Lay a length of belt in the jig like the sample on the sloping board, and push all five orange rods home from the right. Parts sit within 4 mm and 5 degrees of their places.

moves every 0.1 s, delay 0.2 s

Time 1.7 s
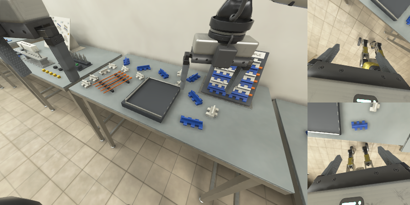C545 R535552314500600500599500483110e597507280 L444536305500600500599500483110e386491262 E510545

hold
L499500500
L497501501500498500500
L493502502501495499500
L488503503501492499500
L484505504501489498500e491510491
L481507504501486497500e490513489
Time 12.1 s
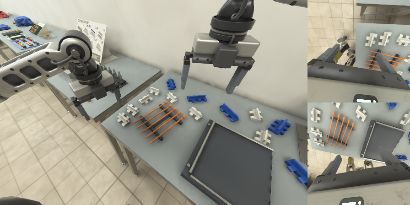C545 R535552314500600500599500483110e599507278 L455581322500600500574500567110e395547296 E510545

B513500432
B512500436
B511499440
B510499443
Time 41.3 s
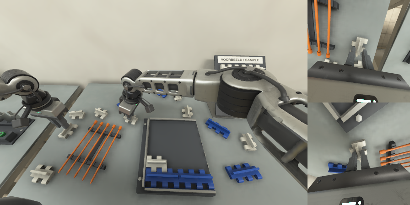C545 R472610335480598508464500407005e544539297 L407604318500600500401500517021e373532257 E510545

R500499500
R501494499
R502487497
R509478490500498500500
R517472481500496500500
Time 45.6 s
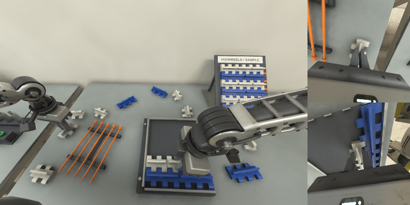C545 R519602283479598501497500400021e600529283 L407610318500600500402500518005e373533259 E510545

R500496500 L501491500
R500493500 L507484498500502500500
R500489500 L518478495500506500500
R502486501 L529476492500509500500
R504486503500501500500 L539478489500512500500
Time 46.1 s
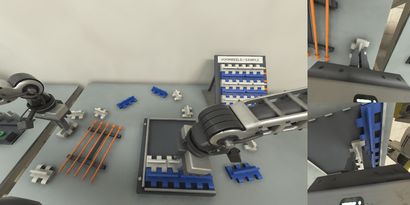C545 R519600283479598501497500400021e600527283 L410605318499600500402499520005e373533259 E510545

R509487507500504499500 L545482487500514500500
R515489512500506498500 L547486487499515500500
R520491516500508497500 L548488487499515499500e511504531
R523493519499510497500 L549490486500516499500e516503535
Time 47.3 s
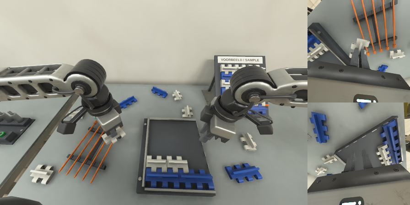C545 R544591302489599504463500407021e613521269 L471589301499600500436499577005e402539302 E510545

R526504519499510497500 L549499485500516500500
R526506519498510497500 L550499485500516500500
R525507519498510497500 L550500486500516499500
R524509519499510497500 L549500486499516499500
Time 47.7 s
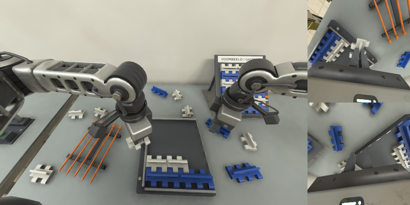C545 R555592311494600503448500414021e615522267 L492588294499600500457499590005e427540314 E510545

R522510517499509498500 L549501486499515499500
R519512515499508498500 L549503486500515499500
R516513512499507498500 L547504487500515499500
R511513509499505499500 L544505488500514500500
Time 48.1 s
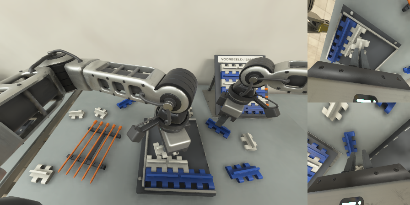C545 R565596319498600501436500423021e614524268 L514589288499600499479500598005e451540316 E510545

R507512506500503499500 L537507489500512500500
R504510503e497500504 L527509492500509499500
R501507501e499498501 L516508495500505499500
R500503501500500500500e500500500 L507505498500502499500
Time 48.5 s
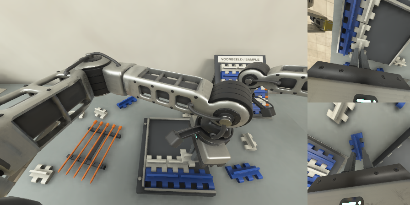C545 R570602323500600500431500427021e613526269 L532591283499600499499501600005e468541312 E510545

R500501500 L502502500
hold
hold
hold
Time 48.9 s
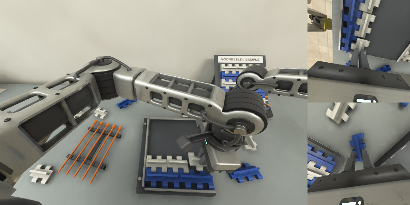C545 R570603323500600500431500427021e613526270 L536593282500600500503501600005e470542312 E510545

R500504500 L500505499501501501500
R500507499 L501510500
R500507499 L501511500
R499506500 L500510500
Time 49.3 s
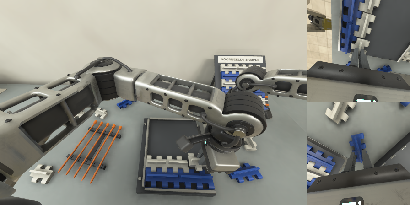C545 R570605323500600500431500427021e613527270 L536596282499600500503500600005e470543311 E510545

R499505501 L500508500
R500505500 L500506501
R500505500 L499505501
R500505500 L499504500
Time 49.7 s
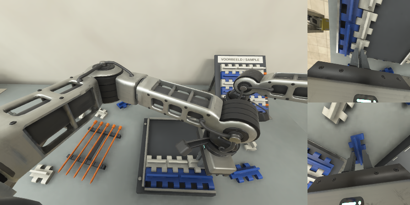C545 R570607323500600500431500427021e613528270 L536599282499600500503500600005e470544311 E510545

R500504500 L499504499
R500504500 L500505500
R500503500 L501505500
R500502500 L501504500
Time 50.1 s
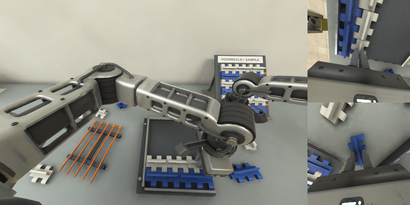C545 R570609323500600500431500427021e613529271 L535601282499600500503500600005e470545311 E510545

hold
hold
R500500500500500500479 L500501500500500501516
hold
hold
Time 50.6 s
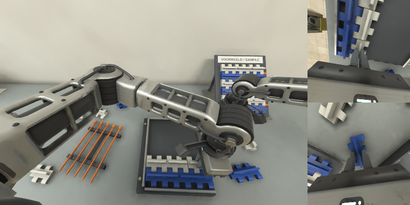C545 R570610323500600500431500427018e613529271 L536602282499600500503500600008e470546311 E510545

hold
L499499500
R500497500 L500494500
R500493500 L499487500
R498487499500499500500 L493477501500501500500
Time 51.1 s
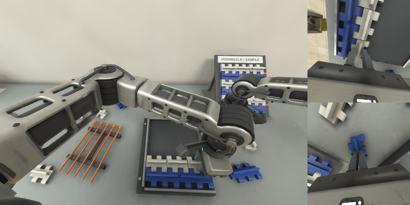C545 R570610323500600500431500427005e613529271 L536602282498600500503500600021e470545311 E510545

R494482497500498500500 L485470504500503500500
R486478494500496500500 L471471507500506500500
R480477491500493500500 L459476510500509500500
R474480488499491500500 L452481512500510500500
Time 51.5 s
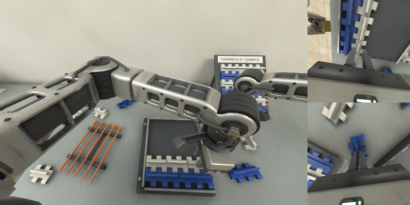C545 R568603322500600500433500426005e613526270 L531591283498600500507500600021e464539314 E510545

R471483486499491500500 L450486513500511500500
R469486485500490500500 L449489513499511500500
R468489485500489500500 L448491512499511500500
R467491485500489500500e486490513 L448493512500511500500
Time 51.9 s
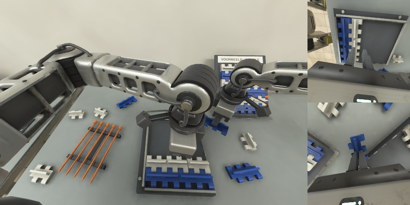C545 R556595316500600500444500417005e610522273 L510583289499600501522499597021e441536316 E510545

R467492484500489500500 L448495513500511501500
R467494484500489501500 L449496513500511501500
R467495485499489501500 L449497513500511501500
R466496484499490500500 L448498513500511500500
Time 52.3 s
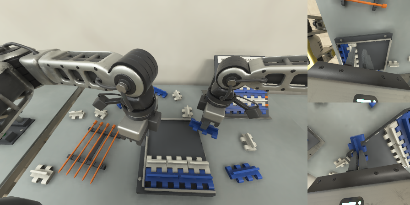C545 R542591309500600500459501409005e603519279 L487581294500600501538500592021e414536309 E510545

R466497484500490500500 L448499513499511500500
R466499484500489500500 L448500512500511501500
R467500485500489501500 L448501513500511501500
R468502485500489501500 L448503513500512500500
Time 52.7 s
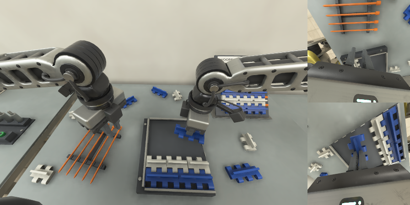C545 R527590302500600500474500403005e593518286 L464580300500600500553500585021e390535292 E510545

R469503485500489500500 L449504513500512500500
R473504487500491500500 L451506512500511501500
R479506491500493500500 L455508511500510501500
R486507494500495500500 L465510508500507500500
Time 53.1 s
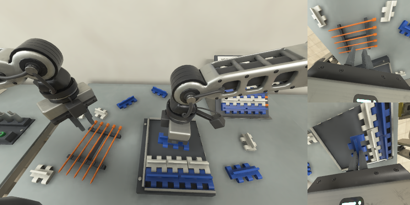C545 R513591295500600500491500400005e581519292 L441581305500600500567500574021e376533270 E510545

R491507496 L476511506500505500500
R496505497500499501500 L488508504
R499503499e498498500 L497504501
L500502500
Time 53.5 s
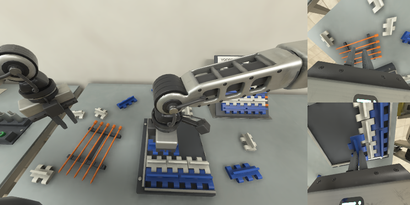C545 R507594293500600500496500400005e577521294 L427586309500600500574500567021e373532260 E510545

hold
hold
hold
R500504500500500499500
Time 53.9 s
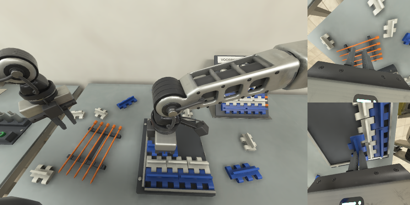C545 R507594293499600500497500400005e576520294 L427587309500600500574500567021e373532260 E510545

R500509500 L500500500500501500500
R500510500
R500509500
R500508500
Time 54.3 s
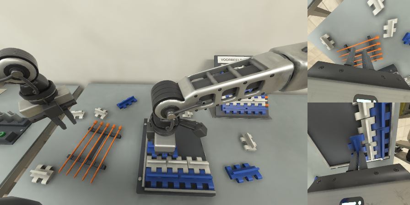C545 R507597293500600500497500400005e576522294 L427587309500600500575500566021e373532260 E510545

R500506501
R500505501
R499505500
R499505499
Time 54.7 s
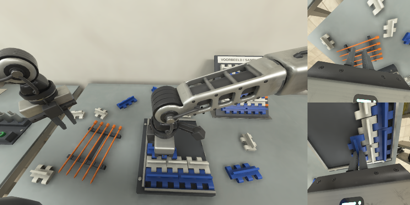C545 R507600293500600500497500400005e575523295 L427587309500600500575500566021e373532260 E510545

R500505500
R500504500
R500503500
hold
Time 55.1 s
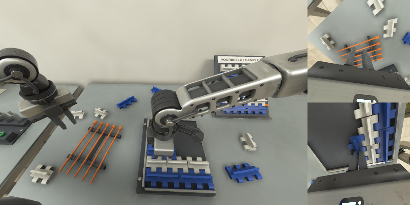C545 R506602293500600500497500400005e575525295 L427587309500600500575500566021e373532260 E510545

hold
hold
R500500500500500500516
hold
hold
